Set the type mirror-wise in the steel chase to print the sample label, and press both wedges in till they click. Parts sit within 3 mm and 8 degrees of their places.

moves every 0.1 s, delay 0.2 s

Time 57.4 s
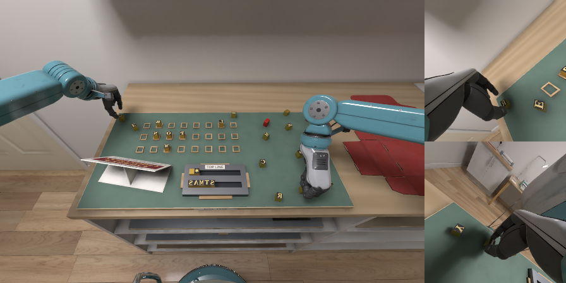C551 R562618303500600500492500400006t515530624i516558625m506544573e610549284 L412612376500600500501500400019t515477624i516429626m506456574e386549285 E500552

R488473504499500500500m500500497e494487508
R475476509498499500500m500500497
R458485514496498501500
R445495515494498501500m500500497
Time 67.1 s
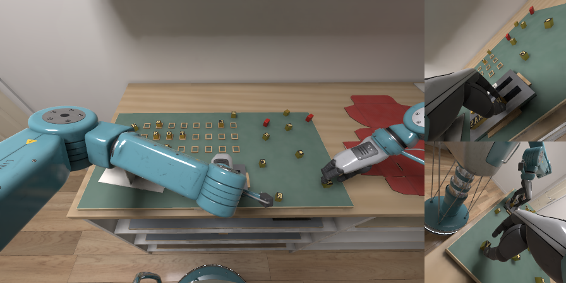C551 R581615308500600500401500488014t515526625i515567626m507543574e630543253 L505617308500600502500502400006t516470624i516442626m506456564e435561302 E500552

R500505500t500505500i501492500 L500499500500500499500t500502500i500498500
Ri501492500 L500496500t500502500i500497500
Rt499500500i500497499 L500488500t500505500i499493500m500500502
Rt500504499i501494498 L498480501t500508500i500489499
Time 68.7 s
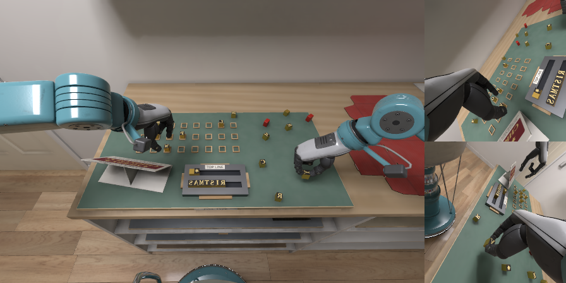C551 R555607311519598493408520534005t515531625i516558626m507543566e625541266 L463589326500600500455500411019t515477625i515430626m506456574e382538282 E500552

R439500509497535495500 L487495506
R436500508502537501500 L495498502
R436500507507538506500e452511538
R435499506509537507500e444512535 L500500500e500497501
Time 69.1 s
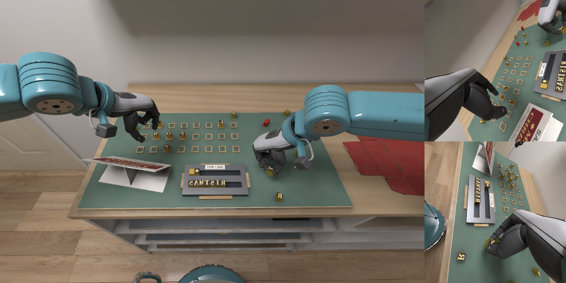C551 R526607314518596479441528576005t515531625i516558626m507544564e606543289 L456586328500600500448500414019t515477625i515430626m506456574e377537276 E500552

R435499506507537504500
R439500506503535502500 L500500500500501500500
R445503505501531501500
R462506503500521501500
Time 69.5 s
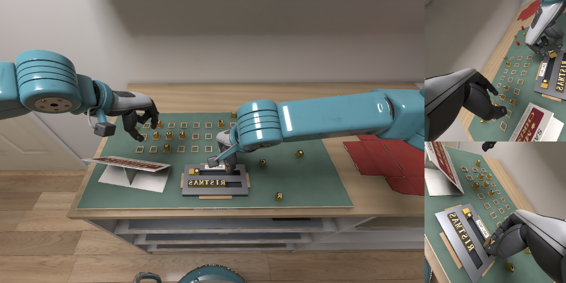C551 R503607317505598482480519596005t515531625i516558626m507544564e579548302 L456586328500600500448500415019t515477625i515430626m506456574e377535276 E500552

R481509502500511500500
R494507501500504500500
R499503500
hold
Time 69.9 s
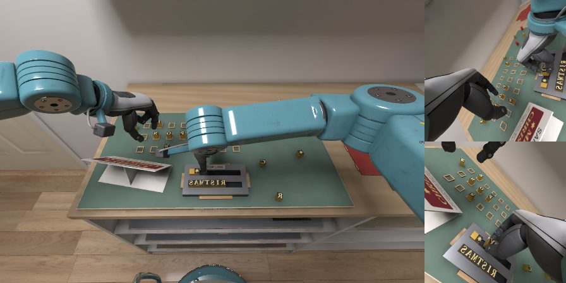C551 R492609318501598481501519598005t515531625i516558626m507544564e565552304 L456586328500600500448500415019t515477625i515430626m506456574e377535276 E500552

hold
hold
R499507501501501501500
R499513501e498504499
R499513501501501500500
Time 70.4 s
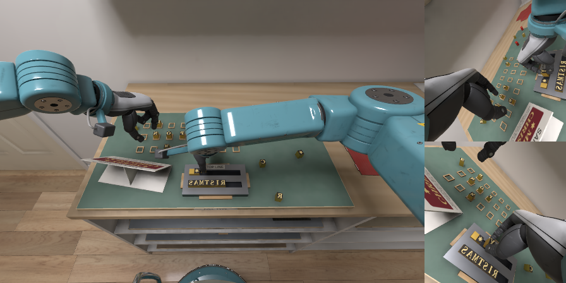C551 R492611318500598482501518598005t515531625i516558626m507544564e565553304 L456586328500600500448500415019t515477625i515430626m506456574e377535276 E500552

R499508501
R499504501
R499501502
R499501500504500501500
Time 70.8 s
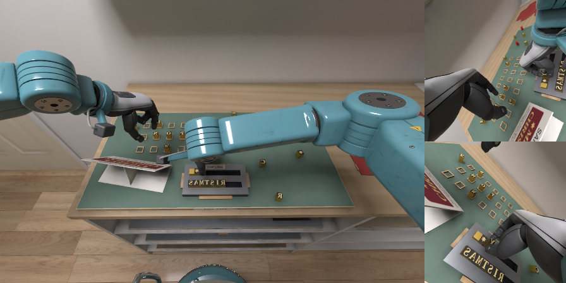C551 R491615318500598482502518598005t515531625i516558626m507544564e564554304 L456586328500600500448500415019t515477625i515430626m506456574e377536276 E500552

R500503497509500501500
R501504495513501500500
R500504495513500500500
R499504496509500500500
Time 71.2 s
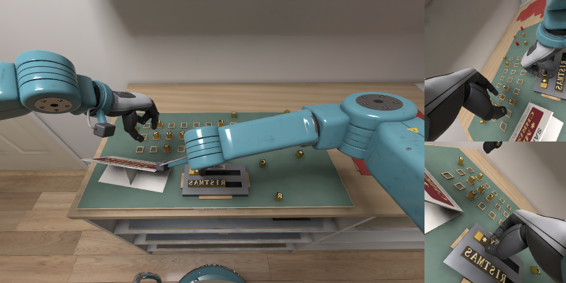C551 R491616318499600494502506600006t515531625i516558626m507544564e563556303 L456586328500600500448500415019t515477625i515430626m506456574e377536276 E500552

R498502498
R498501500
hold
hold
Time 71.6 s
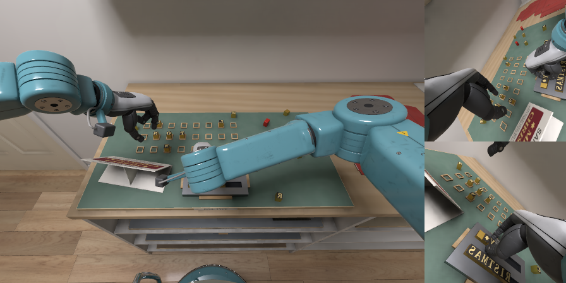C551 R490617318499600502502498600006t515531625i516558626m507544564e562557303 L456586328500600500448500415019t515477625i515430626m506456574e377536276 E500552

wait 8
Rt501506498i501494498
R500500500500500501500t500502499i500498499
R500500500500500500500t500499500i500501500
Rt500499500i500501500
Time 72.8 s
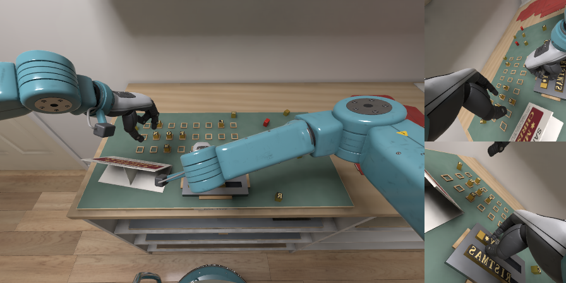C551 R490617318499600502502498600006t515530624i516558626m507544564e562557303 L456586328500600500448500415019t515477625i515430626m506456574e377536276 E500552

R499498500t500499500i500502500
R500496500t500498500i499503500
R500488500t500495500i499506500m500500501
R502481501500501500500t500497500i499506500m500501503e502487503
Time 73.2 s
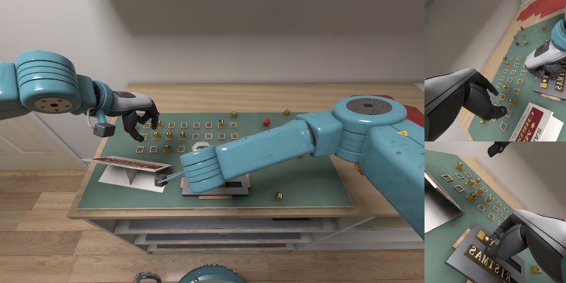C551 R490616317499600502502498600009t515528625i516560626m507544564e562557303 L456586328500600500448500415019t515477625i515430626m506456574e377536276 E500552

R511479507500505499500t500499500i500504499m500500505
R523481514499510499500t500503500
R538489523499517500500m500497505
R550496530499522500500m499498504e533496496 L502501500
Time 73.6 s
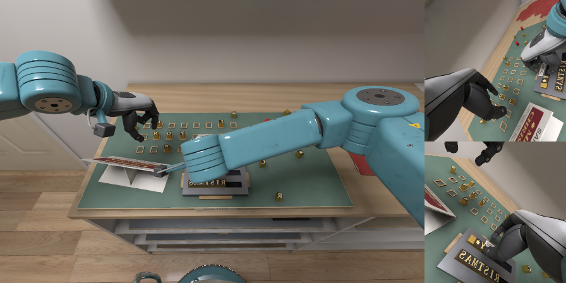C551 R495608320500600501509499600014t515526625i515566625m507545568e565552304 L456586328500600500448500415019t515477625i515430626m506456574e377536276 E500552

R557500534499525500500m499499504e534496494 L509502497500499500500
R557500535500526500500e532497493 L519504493500498501500
R558500535500526500500i500499500e528498492 L535508488499497501500
R558500534500526499500i500499500m500501501e524498492 L549512484499496500500
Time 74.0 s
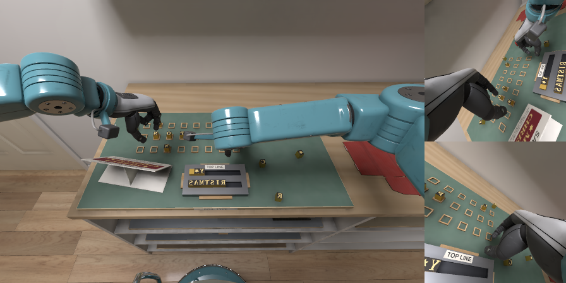C551 R517607334499600500543500590011t515528625i515566625m506542573e579550302 L460587327500600500449500414019t515477625i515430626m506456574e379536279 E500552

R557500534500526499500e520497493 L556513481500495500500
R557501534500526500500e516498494 L557513480501495500500
R557500535500526500500e512498495 L557514480500495500500
R556500534500525500500e507498497 L557514481500495500500
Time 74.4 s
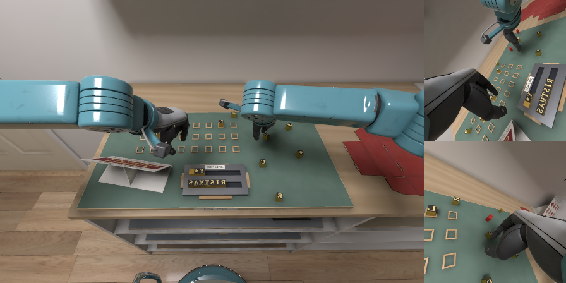C551 R542607348500600500573500568011t515528625i515566625m506543574e588549298 L482592319500600500455500411019t515477625i515430626m506456574e397539295 E500552

R552502531500523499500e502499499 L557513481500495500500
R545504526501520499500e497501501 L557513480500495499500
R529510517501513499500e495504501 L557513480500495499500
R513513508501506500500 L556513480501495500500
